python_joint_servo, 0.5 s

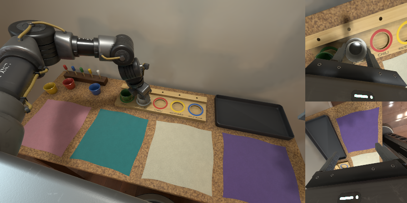R joints 135 49 -121 132 -75 24 -103, 400 -330 1093, 0 0 -100, -100 -1 0, 110. L joints 89 32 -102 100 -66 -13 129, 569 193 895, 23 -12 -97, -46 -89 0, 56. Torso joints 753. Base. Head 16 51. Camera 124 21 1443, 61 17 -78, 27 -96 0
right.servo_j([2.352, 0.864, -2.109, 2.303, -1.315, 0.412, -1.792])
right.gripper.move(0.110)
left.servo_j([1.550, 0.555, -1.786, 1.745, -1.144, -0.223, 2.247])
left.gripper.move(0.056)
torso.move(0.753)
base.move(0.000, 0.000, 0.000)
head.move(0.275, 0.889)

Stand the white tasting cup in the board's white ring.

left.servo_j([1.549, 0.554, -1.786, 1.742, -1.144, -0.223, 2.246])
left.gripper.move(0.067)
